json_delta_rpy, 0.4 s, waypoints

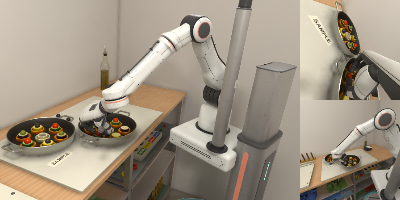R 346 478 44, 21 -45 -87, 91 41 1, 11, tips 24 43 155, 25 87 156, 9 63 91, -14 60 82, -31 59 74. Base. Camera -501 1053 599, 65 -68 -35, -70 -71 8

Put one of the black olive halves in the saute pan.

{"arm": {"position": {"x": 1.1, "y": 0.0, "z": 2.2}, "grip": 0.11, "thumb": {"thumb_x": 0.9, "thumb_y": -1.3, "thumb_z": 0.0}, "index": {"index_x": -1.7, "index_y": 4.2, "index_z": 0.0}, "middle": {"middle_x": 0.0, "middle_y": -0.5, "middle_z": 11.7}, "ring": {"ring_x": 0.1, "ring_y": -4.4, "ring_z": 6.9}, "little": {"little_x": 0.9, "little_y": -4.4, "little_z": 7.0}}, "base": {"forward": -0.2, "left": 0.0, "turn_left": 0.0}}
